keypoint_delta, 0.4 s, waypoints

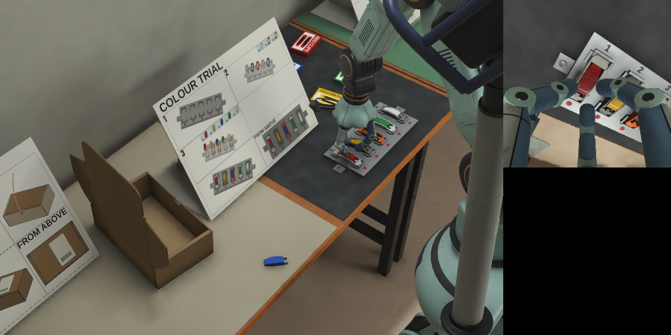R 240 1274 1334, 0 100 0, 60 0 80, 24, tips 0 -20 147, 17 10 147, -18 10 147. Base. Camera 2131, 0 71 70, 100 0 0

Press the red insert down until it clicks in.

R500506500509500512491500488t500508500i492495500m506497500 B500500500
